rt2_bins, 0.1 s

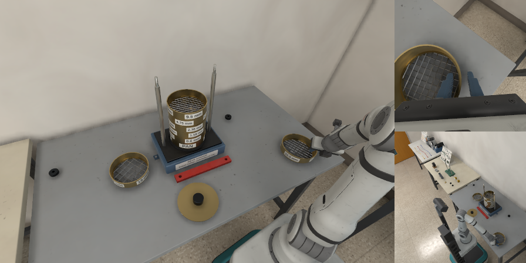R 273 -366 797, 32 -38 -87, -77 -64 0, 30. Base. Camera 68 422 1489, 59 -40 -70, -53 -85 3

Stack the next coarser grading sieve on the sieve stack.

0 129 128 128 128 128 128 186 128 128 128
